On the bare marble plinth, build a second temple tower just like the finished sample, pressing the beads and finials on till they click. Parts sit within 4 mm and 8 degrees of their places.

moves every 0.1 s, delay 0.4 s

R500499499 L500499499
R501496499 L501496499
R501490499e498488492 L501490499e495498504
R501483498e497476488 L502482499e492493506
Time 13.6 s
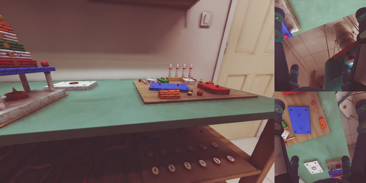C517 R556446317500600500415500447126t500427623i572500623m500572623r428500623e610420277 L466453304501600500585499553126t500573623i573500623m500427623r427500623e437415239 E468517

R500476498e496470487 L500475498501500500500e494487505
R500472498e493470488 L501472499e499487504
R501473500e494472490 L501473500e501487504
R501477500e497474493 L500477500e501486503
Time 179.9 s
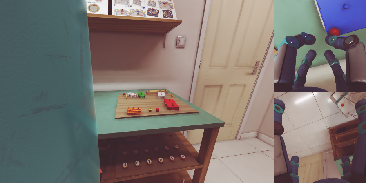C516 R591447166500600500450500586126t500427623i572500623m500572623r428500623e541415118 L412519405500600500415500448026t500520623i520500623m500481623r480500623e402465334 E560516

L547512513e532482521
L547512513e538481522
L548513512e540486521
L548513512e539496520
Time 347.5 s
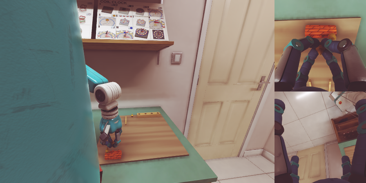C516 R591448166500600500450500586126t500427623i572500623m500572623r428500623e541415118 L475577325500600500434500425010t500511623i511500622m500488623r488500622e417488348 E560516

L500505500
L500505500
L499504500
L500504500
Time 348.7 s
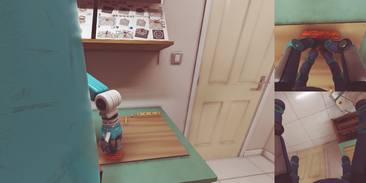C516 R591448166500600500450500586126t500427623i572500623m500572623r428500623e541415118 L474584324500600500434500425010t500511623i511500623m500488623r488500622e416495347 E560516

Lt500502500i502500500m500498500r498500500
Lt500503500i503500500m500497500r497500500
L500498500t500504500i504500500m500497500r496500500
L500495500m500497500
L500492500t500503500i503500500r499500500
Lm500498500r499500501
L500497500
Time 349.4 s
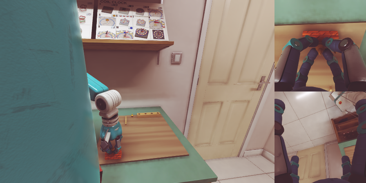C516 R591448166500600500450500586126t500427623i572500623m500572623r428500623e541415118 L475584324500600500434500425015t500514623i514500623m500485623r485500622e416495347 E560516

Li501500500
hold
Lt500495500i496500500m500505500r505500500
Lt500494500i495500500m500506500r506500500
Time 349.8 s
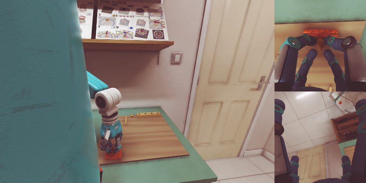C516 R591448166500600500450500586126t500427623i572500623m500572623r428500623e541415118 L475582324500600500434500425022t500518623i517500623m500482623r482500623e416493347 E560516

L499499499t500494500i495500500r506500500
Lt500498499i498500499m500502499r502500499
Lt500494497i491500496m500509496r510500496
Lt500499500i497500500m500502500r502500500
Lt500495498i494500497m500507497r507500497
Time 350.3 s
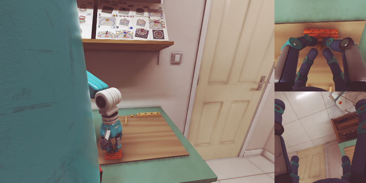C516 R591448166500600500450500586126t500427623i572500623m500572623r428500623e541415118 L475582324500600500434500425012t500512624i514500623m500487624r487500624e416493347 E560516

Lt500491495i489500493m500513492r513500492
L500500500t500489493i485500490m500516489r516500489
Lt500492495i490500494m500512493r512500493
Lt500494497i492500496m500510495r510500495
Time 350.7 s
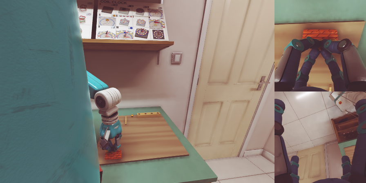C516 R591448166500600500450500586126t500427623i572500623m500572623r428500623e541415118 L474582324500600500434500425006t500510623i510500622m500490623r490500623e416493347 E560516

L500502500
L500504500r510500494
L499506500m500509495
L499508499t500495497i493500497m500508496r508500495
L499510499i494500497m500507496r508500496
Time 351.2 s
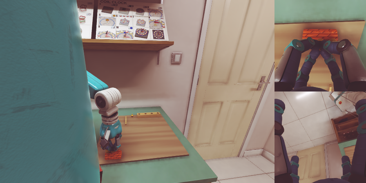C516 R591448166500600500450500586126t500427623i572500623m500572623r428500623e541415118 L475582324500600500434500425002t500508622i508500621m500492621r492500622e416493347 E560516

L500499501500500500500i493500497m500508496
L499499500i492500496m500509495r509500495
hold
Lr508500496
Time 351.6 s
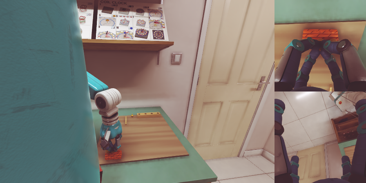C516 R591448166500600501450500586126t500427623i572500623m500572623r428500623e541415118 L475583325500600501434500425003t500508621i508500621m500492621r491500621e416494347 E560516

hold
hold
L499500499t500496498i494500497m500506497r506500497
Lt500498499i498500499m500502499r502500499
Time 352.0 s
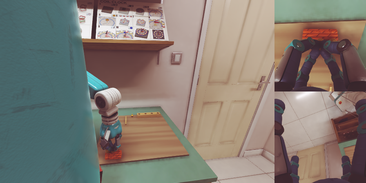C516 R591448166500600500450500586126t500427623i572500623m500572623r428500623e541415118 L475582325500600501434501425002t500508621i508500621m500492621r492500621e416493347 E560516

Lt500501500i501500500m500499500r499500500
L500499499t500502500i502500500m500498500r498500500
L500496499t500504500i503500500m500497500r497500500
L500491500499499500500t500505500i504500500m500496500r496500500
L500483505500496500500t500506501i506500501m500494501r494500501
L501478511500493500500t500505501m500494501r494500501
